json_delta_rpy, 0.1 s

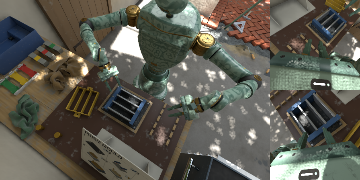R 548 -105 130, 30 57 -76, 89 -45 1, 54. L 543 250 193, 42 -60 -68, -82 -57 -1, 24. Base. Camera 787 158 815, -38 -19 -91, -50 86 3

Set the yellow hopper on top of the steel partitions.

{"right": {"position": {"x": 8.4, "y": -14.1, "z": -2.4}, "rotation": {"roll": 0.7, "pitch": -0.2, "yaw": -4.1}}}
